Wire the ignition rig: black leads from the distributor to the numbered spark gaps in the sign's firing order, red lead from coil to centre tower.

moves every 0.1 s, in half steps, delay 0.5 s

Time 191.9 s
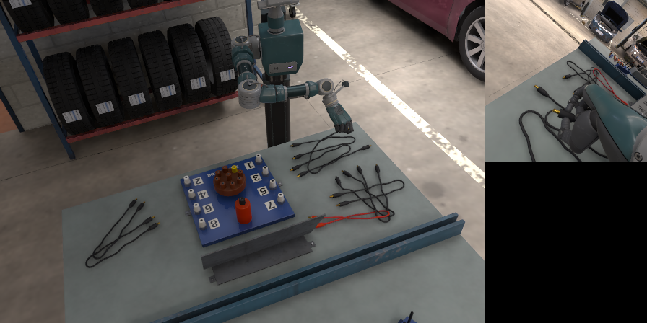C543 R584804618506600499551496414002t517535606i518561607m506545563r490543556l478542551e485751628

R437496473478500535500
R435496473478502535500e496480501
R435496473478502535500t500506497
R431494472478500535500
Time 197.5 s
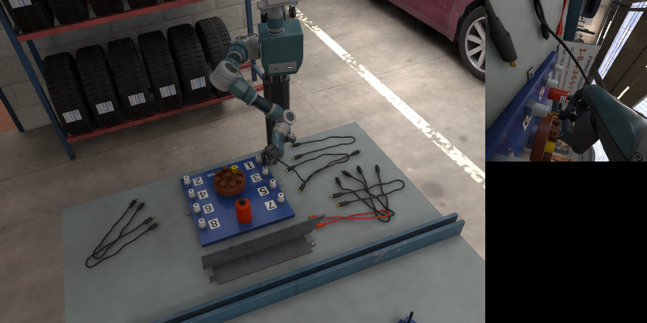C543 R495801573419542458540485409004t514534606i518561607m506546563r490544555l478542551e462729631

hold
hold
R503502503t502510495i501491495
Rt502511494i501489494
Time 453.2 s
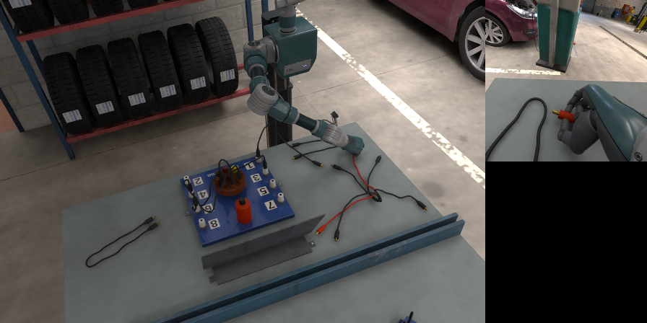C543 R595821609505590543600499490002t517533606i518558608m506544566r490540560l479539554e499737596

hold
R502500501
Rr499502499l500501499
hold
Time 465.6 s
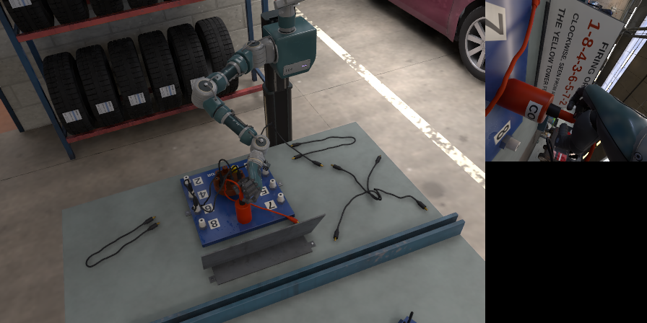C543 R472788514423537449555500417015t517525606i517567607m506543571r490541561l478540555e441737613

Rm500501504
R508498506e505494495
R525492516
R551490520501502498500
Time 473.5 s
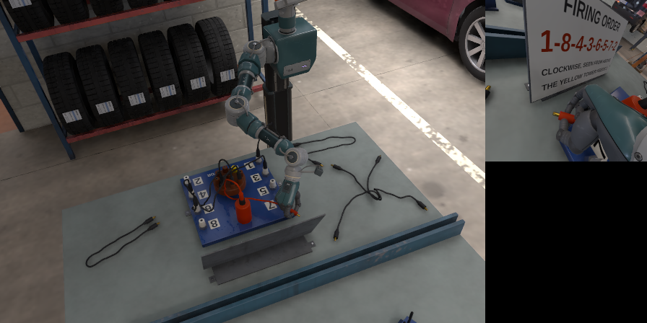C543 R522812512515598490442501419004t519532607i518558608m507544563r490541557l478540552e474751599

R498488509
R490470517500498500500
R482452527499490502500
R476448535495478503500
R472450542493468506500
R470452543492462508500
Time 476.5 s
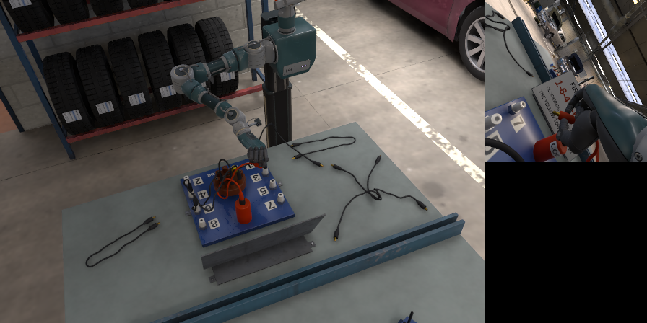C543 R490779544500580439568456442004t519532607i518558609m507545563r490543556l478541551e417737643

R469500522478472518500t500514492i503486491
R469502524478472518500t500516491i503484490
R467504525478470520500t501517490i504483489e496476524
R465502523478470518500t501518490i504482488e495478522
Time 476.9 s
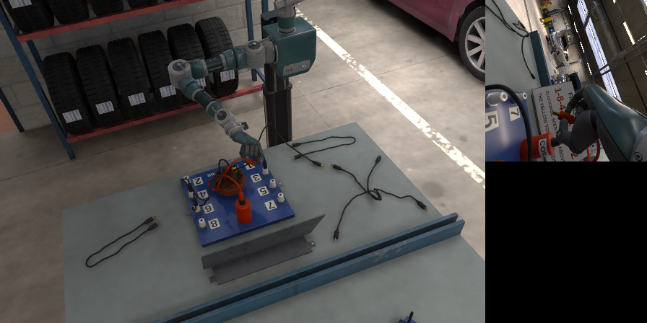C543 R484778547503568427583458464004t519532607i518558609m507545563r490543556l478541551e413736652

R462504522480468518500i503482488
R462504522482468517500
R458506523484466517500
R458504523485464514500
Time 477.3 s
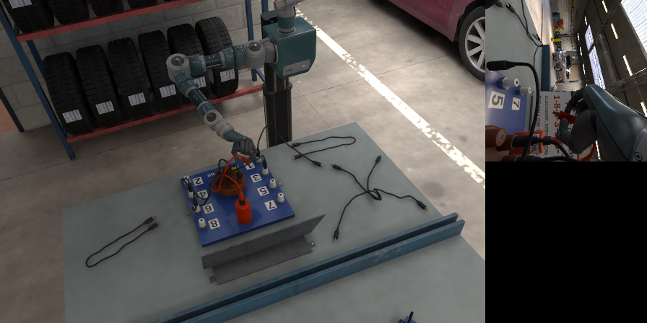C543 R478778551510556418593466488004t519533607i519558609m507545563r490543556l478541551e411732658

R458506523489464513500
R458508523490462511500
R460514522494460510500
R461518518496458507500
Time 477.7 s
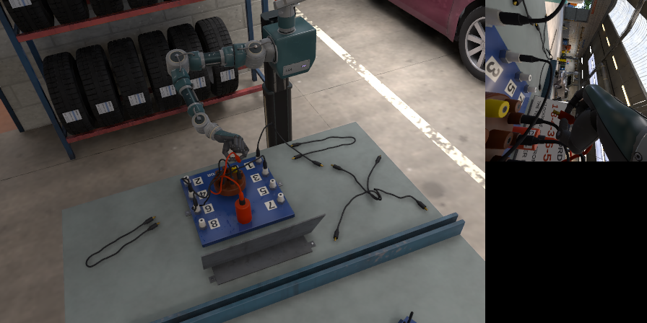C543 R471779555522546414597478513004t520533607i518558608m507545563r490543556l478541551e411729662

R473522509499462502500
R490528494502468500500
R510530483502476500500
R521526476
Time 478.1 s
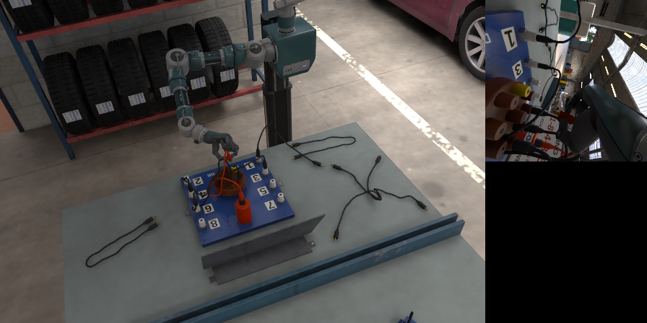C543 R463780560540542419591488539003t520533607i518558608m507545563r490543556l478541551e411728662

R520516481
hold
R502500501
hold
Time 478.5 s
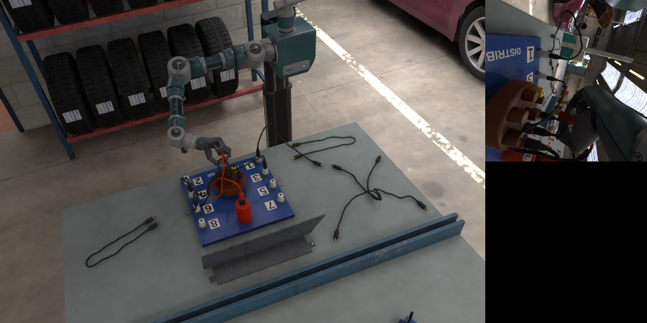C543 R459785560558542431579490560003t520533607i518558608m507545563r490543556l478541551e413733654

hold
R502498501
hold
hold
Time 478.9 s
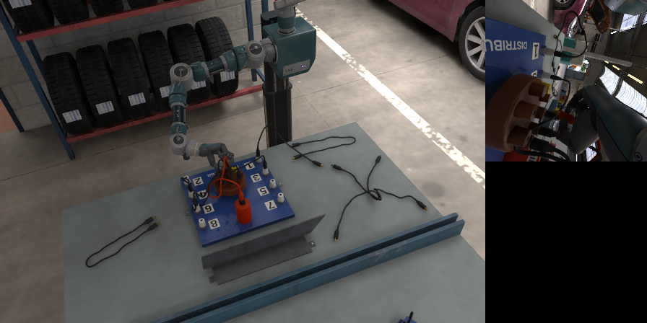C543 R462789557560543433577490563003t520533607i518558608m507545563r490543556l478541551e415737647

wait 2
R500498500494500500500
R500496498487500499500
R498498499480500501500
R500502500478500502500
R500504502480500501500
R500504502485500500500
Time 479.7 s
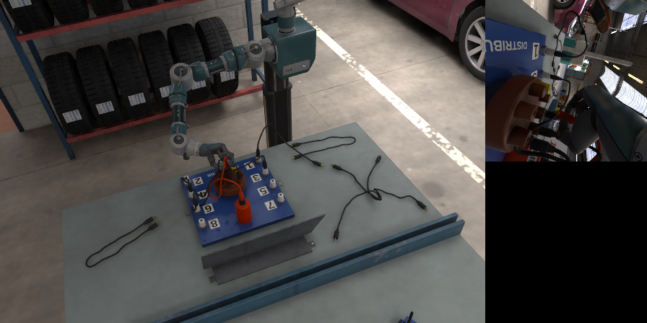C543 R462789557560543432577490563003t520533607i518558608m507545563r490543556l478541551e415737647

hold
hold
hold
hold
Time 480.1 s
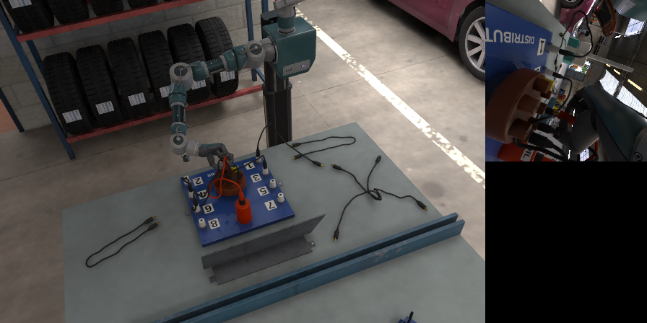C543 R461788556560535428577498563003t520533607i518558608m507545563r490543556l478541551e415737648

hold
R503498503498500500500
R503500503
R501506506496500501500
R501512506494500501500
R501512506
R503512503
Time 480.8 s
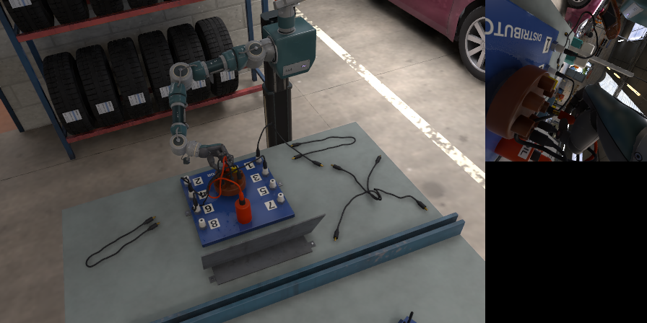C543 R461789556560530426577502563003t520533607i518558608m507545563r490543556l478541551e415737648

R500510502
R500510502
hold
Rt499518490i504482487
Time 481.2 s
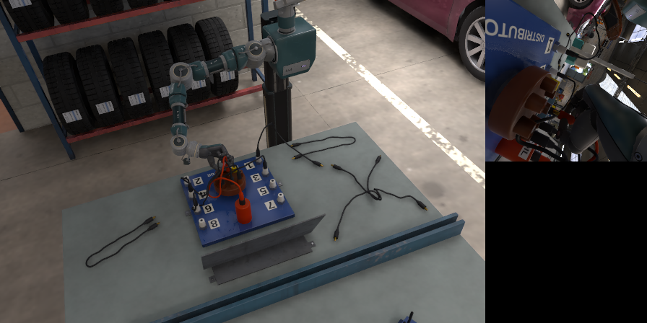C543 R461790556560529425577504563003t520533607i518558608m507545563r490543556l478541551e415737648

hold
hold
hold
R500504502
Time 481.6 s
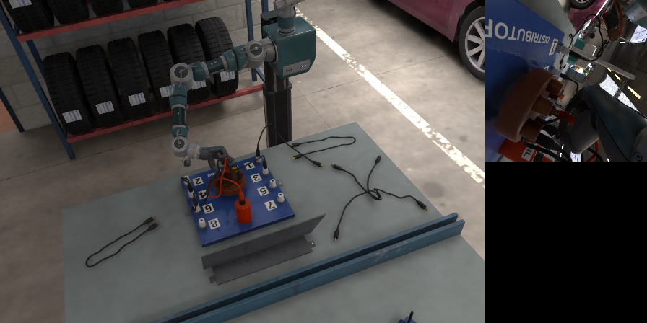C543 R461793556560528425577504563003t520533607i518558608m507545563r490543556l478541551e415738648

R500508502
R498514499
R493520498
R493524496500500500500
R493524498
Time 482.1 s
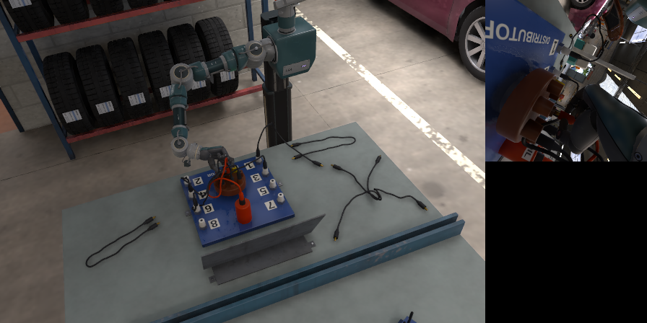C543 R461793556560528425577504563004t520533607i518558608m507545563r490543556l478541551e415738648

R496524499
R498522499
R499520494
R496520493
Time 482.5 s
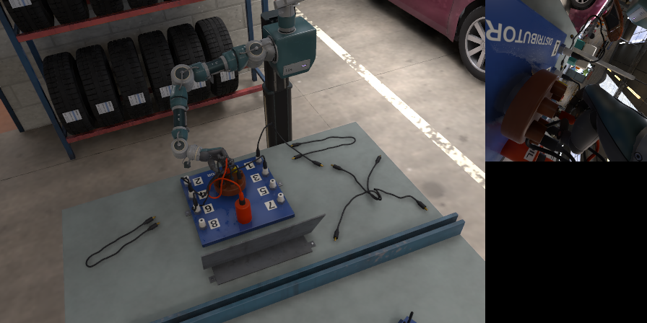C543 R461794556560528425577504564003t518533606i518558609m507545563r490543556l478541551e415739646

R497520495
hold
hold
R500506502
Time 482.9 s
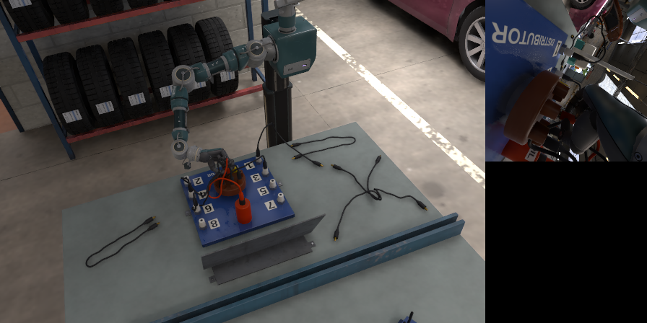C543 R461795556560527425577504563003t517534606i518559609m507545563r490543556l478541551e416740645

R503498505
R506496507
R506496507
hold
hold
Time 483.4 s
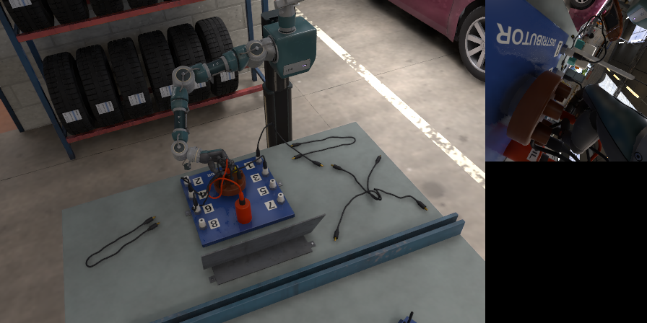C543 R461796556560527425577504564003t517534606i518559609m507545563r490543556l478541551e416740645

R503498505
R503500503t501518490i504482488
Rt501512494i503487492m500500503r500499502l500500501
Rt500502499i501499497m500499506r500498506l500499503
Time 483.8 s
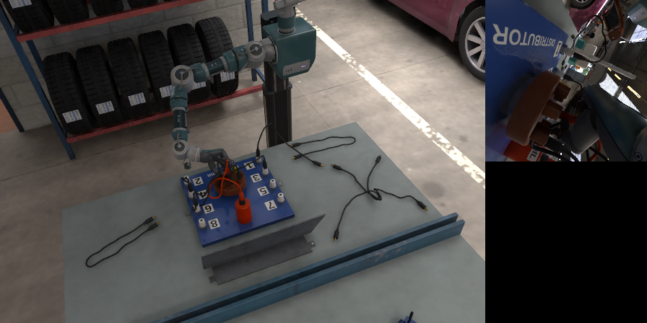C543 R461796556560528425577504563003t518534606i518559609m507545563r490543556l478541551e415739646

Rt499495500i499508499m500499510r500498505l500499505
R503500503t499494500i499509499m500499508r500498507l501499504
Rt499493501i499509500m500500506r500499505
Rt499495500i499504500r500500504l500500502
Rt499496500i500501500l500500502
Ri500499500
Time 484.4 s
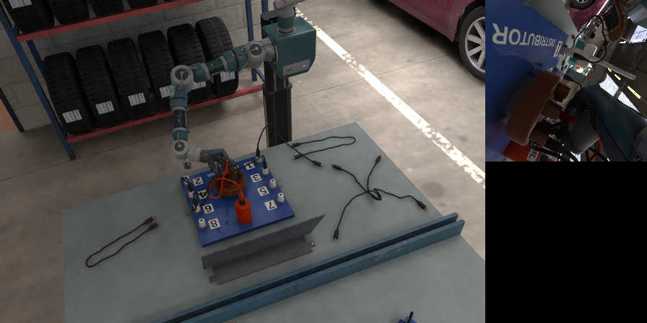C543 R461796556560528425577504563003t519533607i518558608m507544565r490542558l478541552e415739646

Rt500501500
R500496506l501500501
R489490521t501502500
R476484537
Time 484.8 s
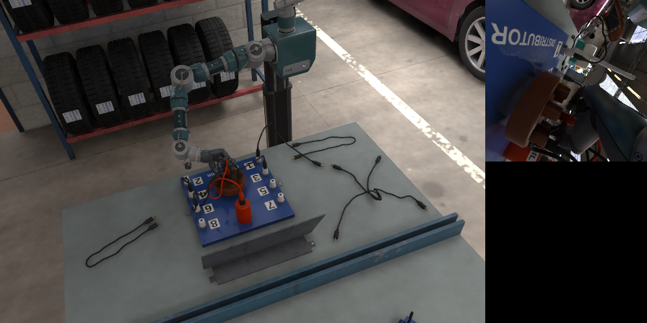C543 R461796556560528425577504563015t517526607i517568607m507544574r490540565l478540557e416739646

R471484540l500499501
R476486535
R487492520
R496496509
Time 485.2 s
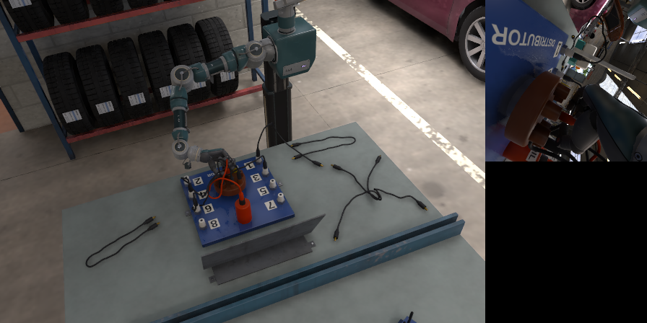C543 R461796556560528425577504563015t517526607i517567607m507544574r490540566l478540558e415739647

hold
hold
B500499500
B499496500
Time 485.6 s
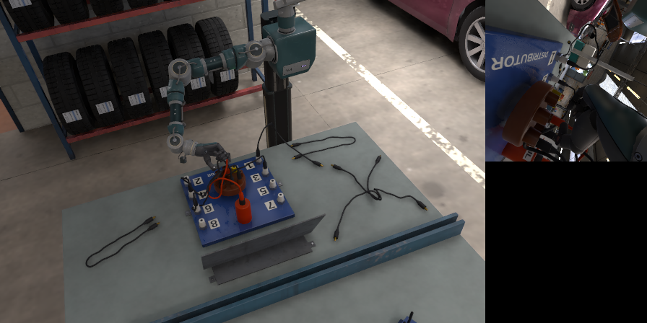C543 R455793563560528425577505563014t518526606i517567607m507544574r490540566l478539559e413734652

B498492500
B498488500
B497483500
B496479500
B495474501
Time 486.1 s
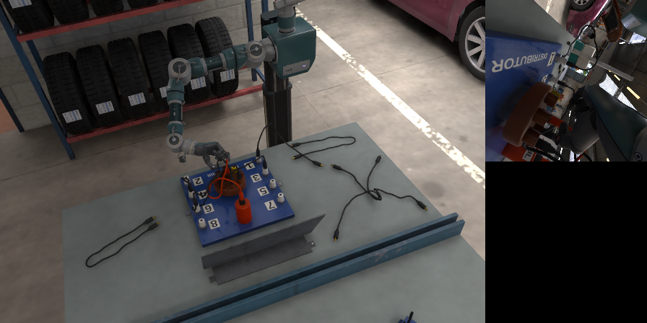C543 R455793564560528425577504563014t518526606i517567607m507544574r490540566l478539560e413734652

B495471500
B494467500
B493465500
B492461501
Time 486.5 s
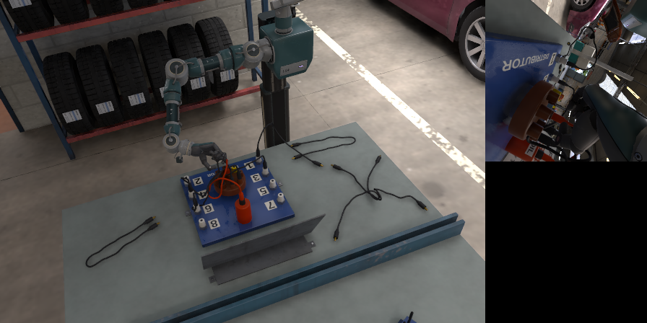C543 R451793563560528425577504563014t518526606i517567607m507544574r490540566l478539560e409734652

B492458500
B492455500
B492454500
B491452501
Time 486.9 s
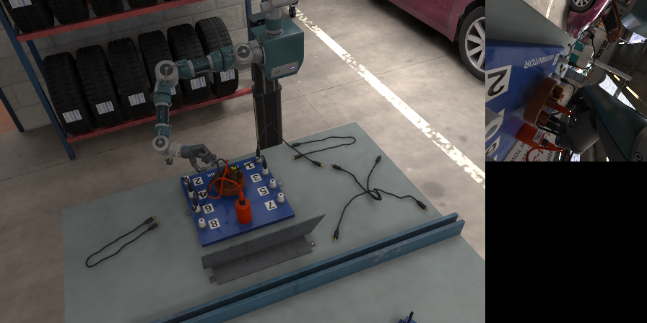C543 R440793561560528425577504563014t518526606i517567607m507544574r490540566l478539560e397734650

B490450500
B490449500
B490448500
B490448501
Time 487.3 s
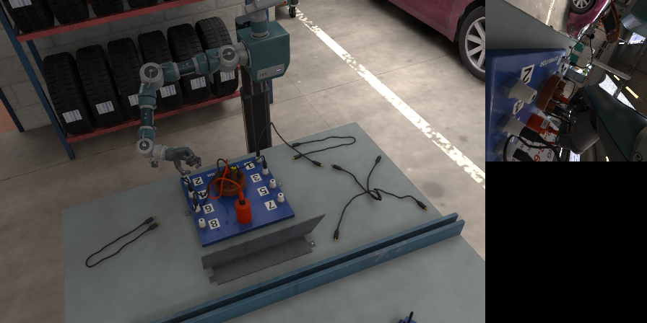C543 R423793558560528425577504563014t518526606i517567607m507544574r490540566l478539560e381734647

B490448501
B490448500
B490449500
B491450500
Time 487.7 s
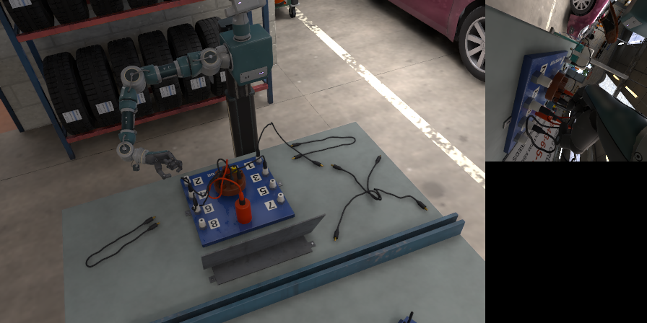C543 R403793554560528425577504564014t518526606i517567607m507544574r490540566l478539560e361734643

B491451500
B491453500
B491455500
B492458501
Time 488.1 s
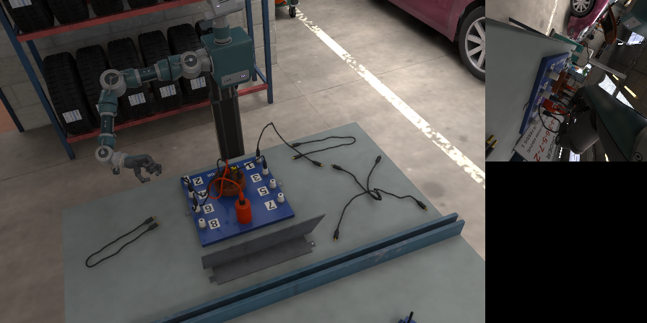C543 R383793551560528425577504564014t518526606i517567607m507544574r490540566l478539560e340734640

B493460500
B493463500
B494466500
B494470501
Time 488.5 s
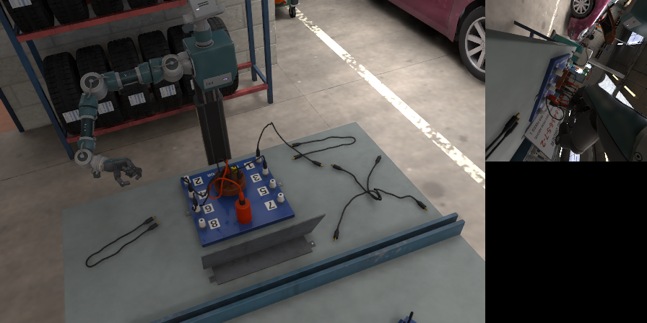C543 R363793547560528425577504564014t518526606i517567607m507544574r490540566l478539560e320734636

B495474501
B496479500
B497483500
B498487500
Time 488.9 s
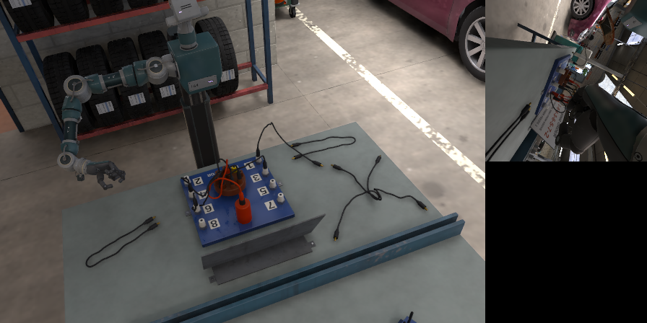C543 R346793544560528425577504564014t518526606i517567607m507544574r490540566l478539560e304734633

B498490500
hold
hold
hold
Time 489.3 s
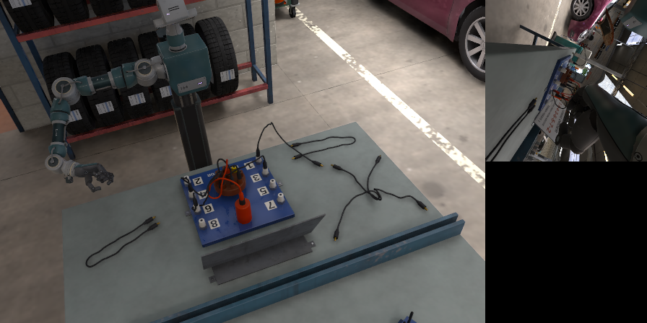C543 R335793542560528425577504564014t518526606i517567607m507544574r490540566l478539560e293734631

hold
hold
R500498502
R506490500500506502500
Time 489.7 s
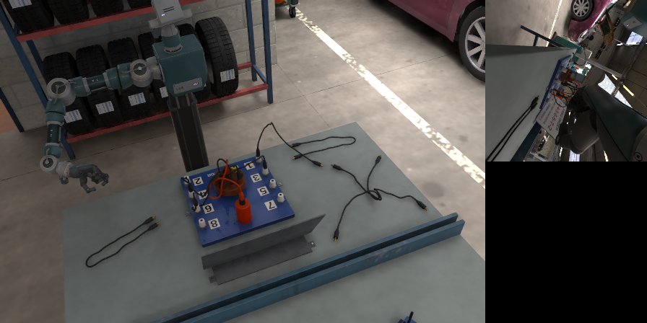C543 R331793542560528425577504564014t518526606i517567607m507544574r490540566l478539560e288734631

R514484497503514503500
R521480495503524503500
R523482494505532505500
R525486494507536504500
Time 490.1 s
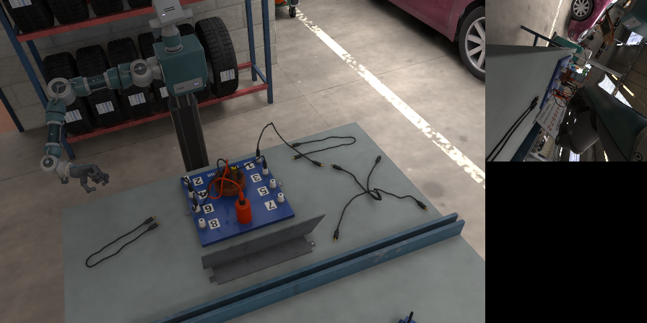C543 R332793542560528425577505564014t518526606i517567607m507544574r490540566l478539560e289734630

R527488493511540503500
R529490491513540501500
R529488491512540499500
R528490489512540497500
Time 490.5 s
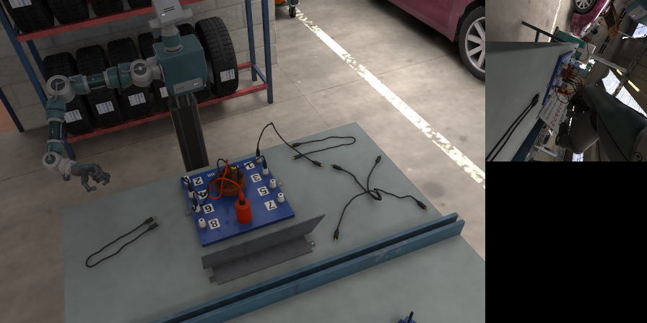C543 R333791540553530421582505557014t518526606i517567607m507544574r490540566l478539560e288731634

R528492489514538497500
R528494489516538496500
R528496489517538494500
R528496489516536492500
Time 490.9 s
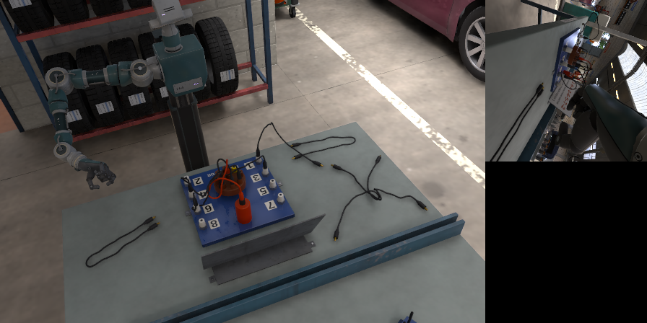C543 R337789538530537412594503534014t518526606i517567607m507544574r490540566l478539560e287726639

R528496487518536489500
R528496487519534487500
R530498486519534487500
R528498487521532484500
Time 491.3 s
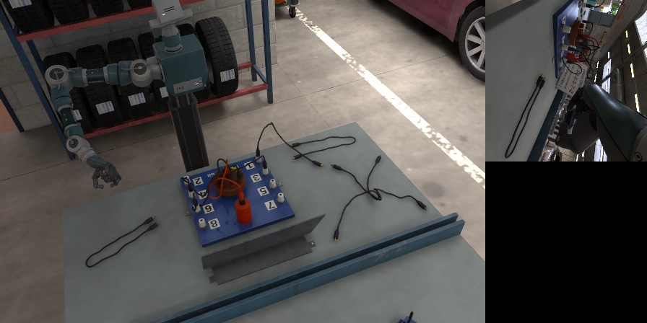C543 R342788535507545411600499507014t518526606i517567607m507544574r490540566l478539560e286725641

R528498487520530482500
R528500487522528482500
R528502487524526480500
R526504487526524479500
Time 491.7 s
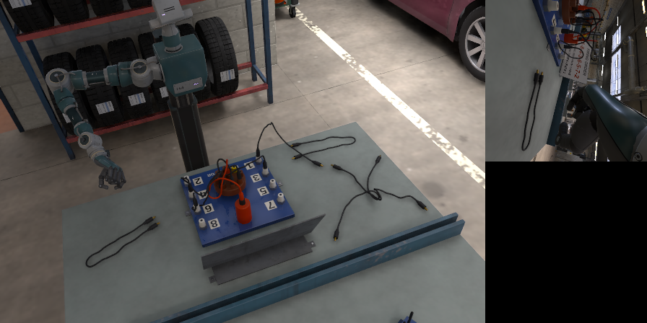C543 R347788533490557419598491482014t518526606i517567607m507544574r490540566l478539560e287728638

R526504489527522477500
R526504489527520477500
R526506489527518477500
R526510487529516476500
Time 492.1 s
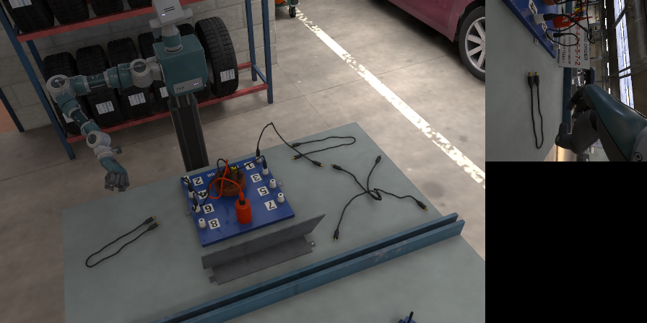C543 R352789530481570431590485460014t518526606i517567607m507544574r490540566l478539560e288733632

R526512489531514476500
R526514489531510476500
R528516489531508478500
R528518489531508478500
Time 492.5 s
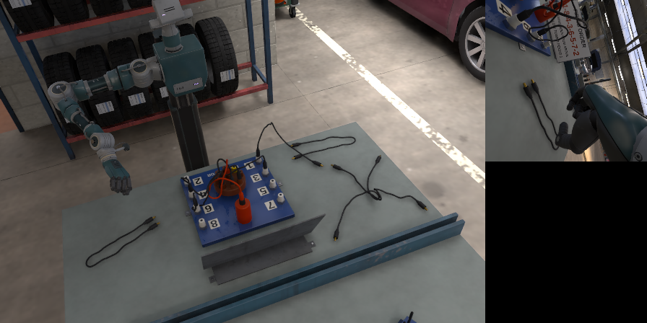C543 R357790528485585449580480443014t518526606i517567607m507544574r490540566l478539560e291737625

R530520488533506477500
R532524488533506477500
R536530487536504479500
R540538488536504479500
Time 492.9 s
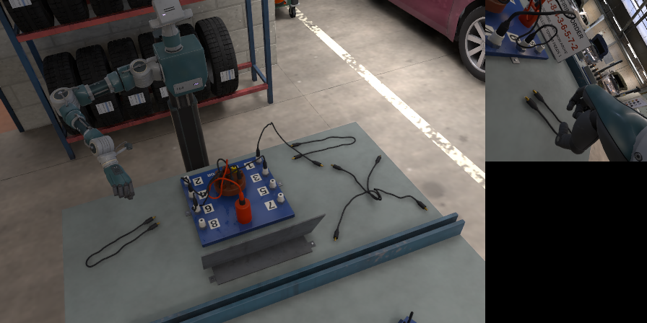C543 R362794526496595469570481432014t518526606i517567607m507544574r490540566l478539560e294740619

R540546488534504479500
R536558489529504484500
R531564490524504488500e541536467
R521560495e531526476
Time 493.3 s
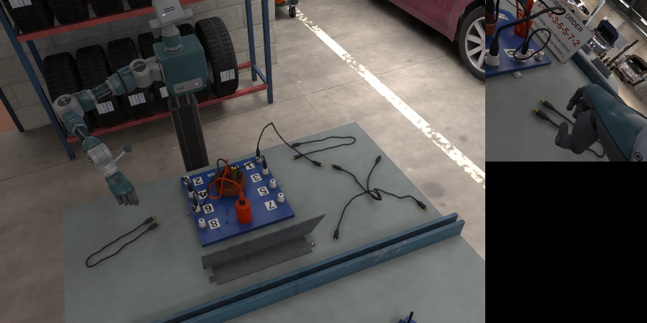C543 R369798524511599492564486425014t518526606i517567607m507544574r490540566l478539560e299744611

R510546499503502497500
R503524503
hold
hold
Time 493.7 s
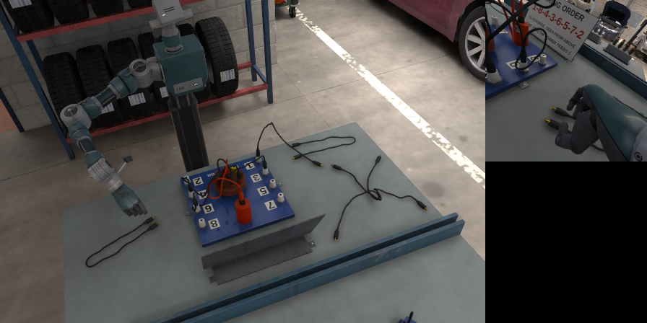C543 R377807521525596515561496421014t518526606i517567607m507544574r490540566l478539560e307751603

hold
R498506507500498500500
R493512512502498500500
R493518512502498500500
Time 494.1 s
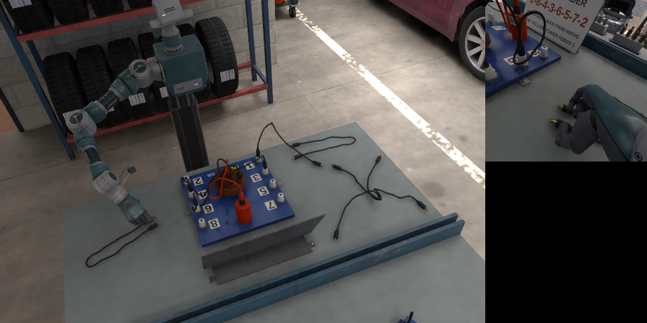C543 R380817521529594520560499420014t518526606i517567607m507544574r490540566l478539560e311755600

R496516507502498500500
R499516504
R501514504
R500510506
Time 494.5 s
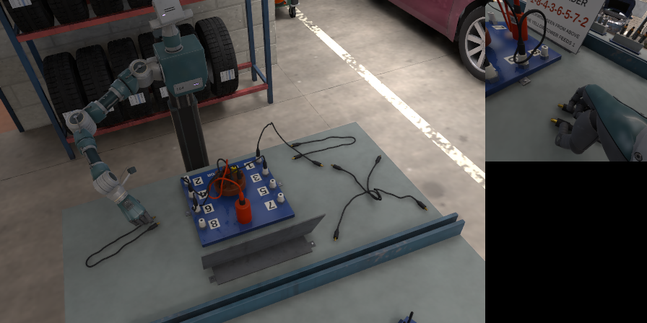C543 R379818521529594520561499420014t518526606i517567607m507544574r490540566l478539560e311755600

R497508511
R491508515
R491510515
R497514511i500500501
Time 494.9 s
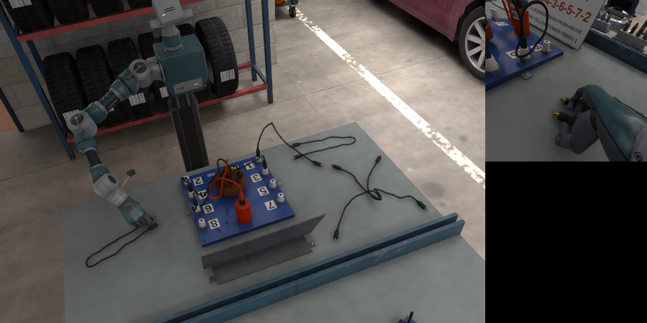C543 R378822522529593522561499421014t518526606i517567607m507544574r490540566l478539560e311757600

R500518506
R504516501
R508514498t500503500i500499501
Rt500505500i499502501
